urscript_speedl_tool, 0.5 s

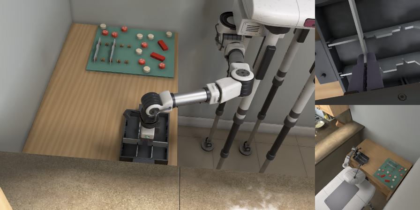R 36 1077 790, -5 100 1, 5 -1 100, 2. Base. Camera 1140, 6 74 68, 100 -8 0

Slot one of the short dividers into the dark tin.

speedl(in_tool([-0.004, 0.001, 0.022, 0.01, -0.02, 0.00]), a=5)
rq_move(255)
set_base([0.000, 0.000, 0.000])
